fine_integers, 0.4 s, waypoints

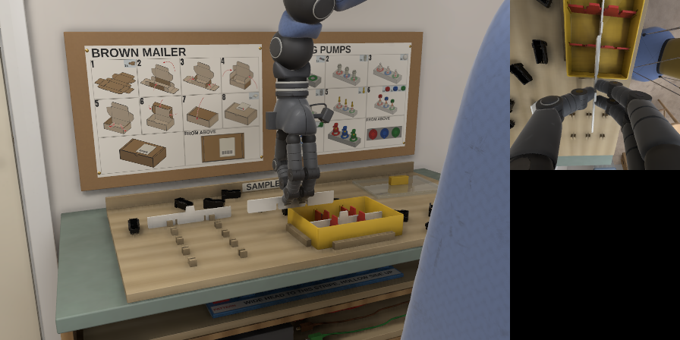R 609 10 105, -5 2 -100, -100 7 5, 0, tips 0 -10 175, 15 9 177, -15 9 177. Base. Camera -125 426 364, 88 -41 -25, -42 -91 -1
60864,1043,10501,21275,-22767,-766,0,0,-1030,17521,1517,888,17742,-1517,897,17712,0,0,0

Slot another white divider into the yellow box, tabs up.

56874,-8094,10282,21071,-22577,-1053,0,0,1253,16285,1517,-1035,16783,-1517,-946,16852,-8,12,-2
